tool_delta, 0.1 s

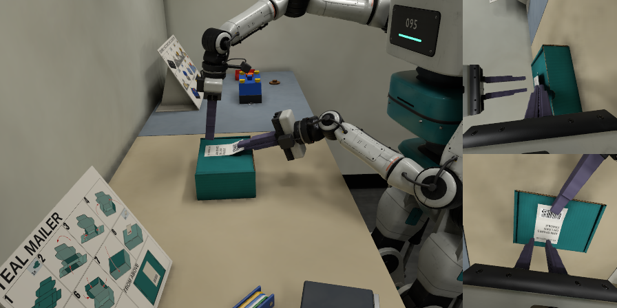R -83 431 1084, -14 99 -1, 1 -1 -100, 30. L 10 464 1057, -88 32 34, 34 94 0, 0. Base. Camera 1358, -2 42 91, 100 5 0

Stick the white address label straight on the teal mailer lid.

R506518530500500500500 L500500500500500500499 B500500500
